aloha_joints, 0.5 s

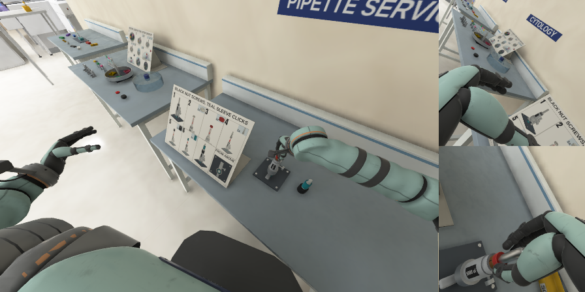R joints 65 41 -62 111 67 -98 98, 490 -56 170, 0 0 -100, 98 19 0, 22, tips 13 23 104, 18 56 105, 4 59 105. L joints -59 32 51 142 92 -16 73, 248 464 329, 86 -50 -9, -49 -87 9, 81, tips 13 10 103, 18 -89 104, 3 -89 105. Torso joints 280. Base. Camera 111 29 623, 59 24 -77, 34 -94 -3
[-1.035, 0.558, 0.889, 2.480, 1.614, -0.287, 1.281, 1.00, 0.013, 0.010, 0.103, 0.018, -0.089, 0.104, 0.003, -0.089, 0.105, 1.130, 0.712, -1.076, 1.939, 1.173, -1.705, 1.714, 0.27, 0.013, 0.023, 0.104, 0.018, 0.056, 0.105, 0.004, 0.059, 0.105, 0.280, 0.000, 0.000, 0.000]

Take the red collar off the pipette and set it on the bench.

[-1.035, 0.557, 0.889, 2.480, 1.615, -0.287, 1.281, 1.00, 0.013, 0.010, 0.103, 0.018, -0.089, 0.104, 0.003, -0.089, 0.105, 1.115, 0.706, -1.084, 1.931, 1.146, -1.689, 1.708, 0.25, 0.013, 0.024, 0.104, 0.018, 0.055, 0.105, 0.003, 0.055, 0.105, 0.280, 0.000, 0.000, 0.000]
